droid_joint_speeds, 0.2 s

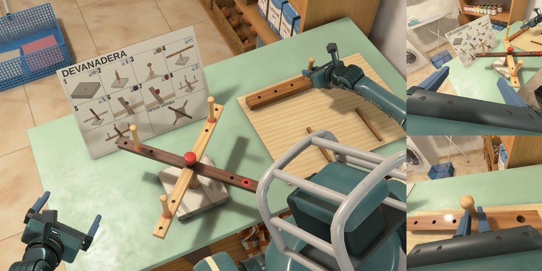R joints 56 53 -59 76 -121 36 14, 675 -372 72, 78 12 -61, 16 -99 1, 15. L joints -8 60 63 116 103 -91 140, 359 439 336, 76 -44 -48, -63 -69 -36, 110. Torso joints 346. Base. Camera -190 323 1291, 53 -19 -83, -39 -92 -4

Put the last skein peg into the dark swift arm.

[0.00, 0.00, 0.00, 0.00, 0.00, 0.00, 0.00, 1.00, 0.00, 0.00, 0.00, 0.00, 0.00, 0.00, 0.00, 0.00, 0.000, 0.000, 0.000, 0.00]
